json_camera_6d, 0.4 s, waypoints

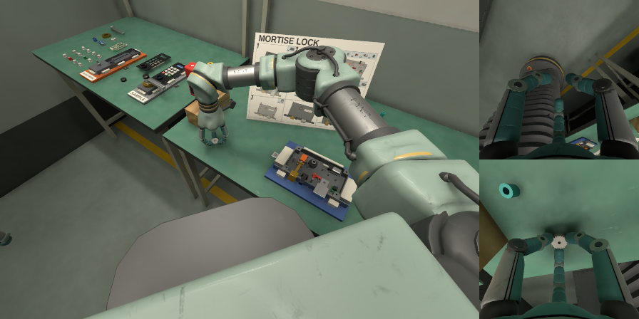R -93 -75 686, 0 57 82, 18 81 -56, 23, tips 0 -19 147, 17 10 147, -17 10 147. L -488 154 341, 0 57 82, -59 -66 46, 41, tips 0 21 147, 18 -11 147, -37 -22 146. Base. Camera 539, 0 -57 -82
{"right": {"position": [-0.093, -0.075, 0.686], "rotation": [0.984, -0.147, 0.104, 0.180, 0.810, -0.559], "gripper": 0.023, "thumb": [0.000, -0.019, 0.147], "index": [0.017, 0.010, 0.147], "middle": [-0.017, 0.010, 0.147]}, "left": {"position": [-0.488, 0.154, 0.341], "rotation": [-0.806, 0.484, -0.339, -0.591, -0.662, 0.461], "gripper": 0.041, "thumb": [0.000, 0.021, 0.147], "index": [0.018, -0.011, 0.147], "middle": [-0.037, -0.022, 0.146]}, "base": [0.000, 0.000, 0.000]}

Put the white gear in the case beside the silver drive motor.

{"right": {"position": [-0.093, -0.080, 0.678], "rotation": [0.984, -0.147, 0.104, 0.180, 0.810, -0.558], "gripper": 0.008, "thumb": [0.000, -0.017, 0.146], "index": [0.015, 0.009, 0.146], "middle": [-0.015, 0.009, 0.146]}, "left": {"position": [-0.488, 0.154, 0.341], "rotation": [-0.806, 0.484, -0.339, -0.591, -0.662, 0.460], "gripper": 0.041, "thumb": [0.000, 0.021, 0.147], "index": [0.019, -0.011, 0.147], "middle": [-0.037, -0.022, 0.146]}, "base": [0.000, 0.000, 0.000]}
